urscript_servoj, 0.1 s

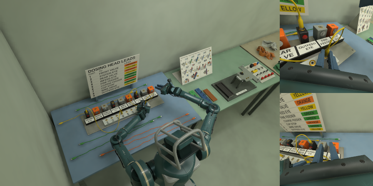R joints 101 60 -100 92 -107 26 25, 661 -277 184, 84 33 -42, 36 -93 0, 20. L joints 75 7 -87 74 -151 33 53, 625 -148 55, 68 -60 -42, -66 -75 1, 13. Torso joints 308. Base. Camera -211 456 1451, 53 -34 -77, -47 -88 7
servoj([1.7695, 1.0442, -1.7520, 1.6113, -1.8597, 0.4581, 0.4300]) # right
rq_move(209) # right
servoj([1.3103, 0.1156, -1.5212, 1.2913, -2.6338, 0.5816, 0.9310]) # left
rq_move(225) # left
set_torso([0.308])
set_base([0.000, 0.000, 0.0000])

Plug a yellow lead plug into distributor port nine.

servoj([1.7693, 1.0454, -1.7520, 1.6133, -1.8622, 0.4577, 0.4322]) # right
servoj([1.3068, 0.1175, -1.5153, 1.2958, -2.6471, 0.5798, 0.9367]) # left
rq_move(238) # left
